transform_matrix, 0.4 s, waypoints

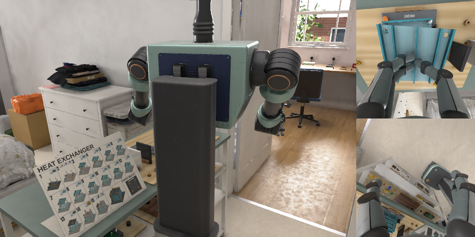R 583 -168 226, -1 -1 -100, -83 -56 1, 126, tips 0 -80 143, 12 78 144, -12 79 144. L 527 395 200, 0 0 -100, -96 28 0, 0, tips 0 8 145, 12 -9 146, -12 -9 146. Base. Camera -807 -329 759, 84 42 -33, 43 -90 -3
right matrix: 0.559 -0.829 -0.007 0.583 -0.829 -0.559 -0.005 -0.168 0.000 0.009 -1.000 0.226; gripper: 0.126; thumb: 0.000 -0.080 0.143; index: 0.012 0.078 0.144; middle: -0.012 0.079 0.144
left matrix: -0.277 -0.961 -0.002 0.527 -0.961 0.277 -0.001 0.395 0.001 0.001 -1.000 0.200; gripper: 0.000; thumb: 0.000 0.008 0.145; index: 0.012 -0.009 0.146; middle: -0.012 -0.009 0.146
base: 0.000 0.000 0.000

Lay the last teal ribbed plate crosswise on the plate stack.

right matrix: 0.558 -0.830 0.004 0.583 -0.830 -0.558 -0.006 -0.168 0.007 0.000 -1.000 0.227; thumb: 0.000 -0.079 0.143; index: 0.012 0.079 0.144; middle: -0.012 0.078 0.144
left matrix: -0.163 -0.987 0.002 0.542 -0.987 0.163 0.004 0.373 -0.004 -0.002 -1.000 0.176; thumb: 0.000 0.000 0.141; index: 0.012 -0.002 0.144; middle: -0.012 -0.003 0.144
base: 0.000 -0.001 -0.001
